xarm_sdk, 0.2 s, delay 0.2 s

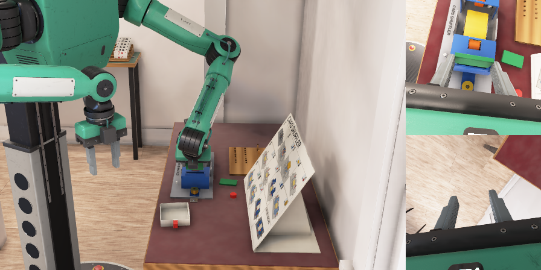R 416 -295 331, 0 1 -100, 41 91 1, 50. L 398 190 112, -30 63 -71, 90 43 0, 59. Base. Camera 1129 -1153 902, -42 81 -41, 89 46 0
right.set_servo_cartesian([415.7, -294.7, 330.5, 179.4, 0.0, 155.8])
right.set_gripper_position(385)
left.set_servo_cartesian([398.2, 190.4, 112.1, 179.8, -44.5, 115.9])
left.set_gripper_position(453)
base.move(0.0, 0.0, 0.0)

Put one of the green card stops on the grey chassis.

right.set_servo_cartesian([415.7, -294.6, 330.6, 179.5, 0.1, 155.8])
left.set_servo_cartesian([399.8, 193.3, 105.3, 183.9, -44.9, 112.7])
left.set_gripper_position(377)
base.move(0.0, 0.1, 0.0)
